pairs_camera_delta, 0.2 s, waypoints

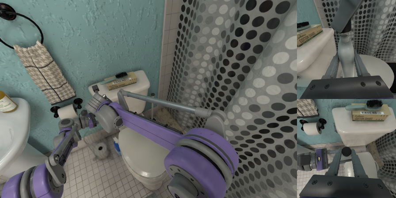R -242 40 755, -20 8 98, 95 -22 21, 29. L -231 96 832, 80 -21 56, 55 61 -57, 38. Camera 1467, 0 -68 -73

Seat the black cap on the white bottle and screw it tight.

R: position x=+1 y=+5 z=+7 grip=-29 | L: position x=+0 y=+0 z=+0 rotation rx=+0.1 ry=+0.0 rz=+0.0 grip=-10
